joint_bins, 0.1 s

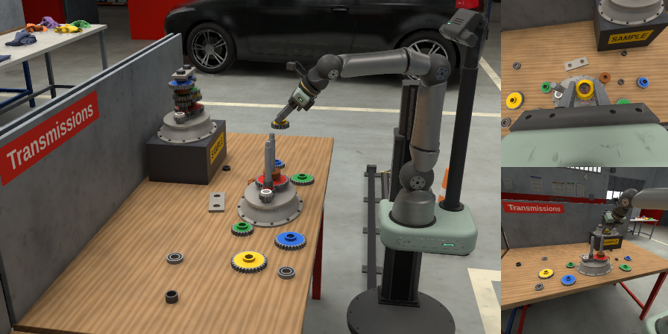R joints 92 -8 27 97 -19 53 35, 204 -459 298, -3 -67 -75, -100 5 0, 33. Torso joints 318. Camera 1920 -252 863, -91 -16 -39, -17 99 -2

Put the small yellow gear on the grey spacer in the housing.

122 139 135 118 116 134 140 0 128
